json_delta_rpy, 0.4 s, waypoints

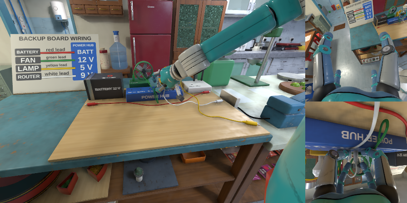R 499 -452 75, 79 -20 -58, 58 57 58, 35, tips 0 -24 123, 25 0 123, 0 24 123, -27 0 124. L 341 368 429, 72 -48 -50, -29 -86 42, 126, tips 0 73 123, 73 0 123, 0 -73 123, -73 0 123. Base. Head -44 28. Camera 142 -63 268, 64 -61 -47, -69 -72 0

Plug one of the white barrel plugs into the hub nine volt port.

{"right": {"position": {"x": -28.2, "y": 7.5, "z": 5.0}, "rotation": {"roll": 0.2, "pitch": 0.3, "yaw": -0.1}, "grip": 0.32, "thumb": {"thumb_x": 0.0, "thumb_y": -4.7, "thumb_z": 1.6}, "index": {"index_x": -1.2, "index_y": 0.0, "index_z": -0.3}, "middle": {"middle_x": 0.0, "middle_y": -0.2, "middle_z": 0.0}, "ring": {"ring_x": 2.5, "ring_y": 0.0, "ring_z": -0.6}}, "left": {"position": {"x": 0.2, "y": -0.2, "z": 0.1}, "rotation": {"roll": 0.0, "pitch": 0.0, "yaw": -0.6}}, "head": {"pan": 0.2, "tilt": 0.0}}
